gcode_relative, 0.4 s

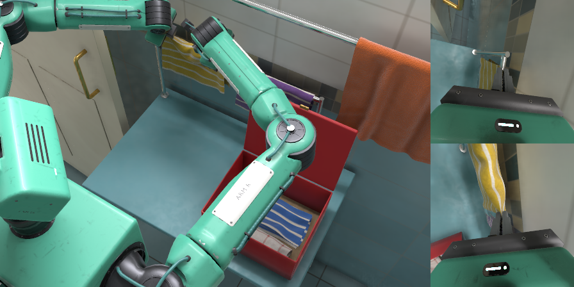R 763 45 331, 50 13 -86, 86 2 50, 3. L 763 255 325, 46 34 -82, 86 3 50, 3. Base. Camera -87 -480 1328, 48 31 -82, 53 -85 -1

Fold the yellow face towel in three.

T1 G91 G1 X-3.3 Y-0.7 Z-1.2 A0.0 B0.0 C0.0 S4.5
T2 G91 G1 X-3.6 Y0.6 Z-1.3 A0.0 B0.0 C0.0 S0.0
